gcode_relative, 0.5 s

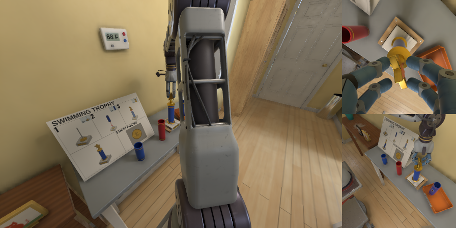R 750 -374 252, 0 0 -100, 63 -77 -1, 22, tips 18 -19 147, 18 18 147, -18 19 147, -18 -19 147. Camera 292 125 544, 57 -62 -55, -74 -68 0

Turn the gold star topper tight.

G91 G1 X0.3 Y0.2 Z0.5 A-0.4 B0.6 C-62.6 S20.1
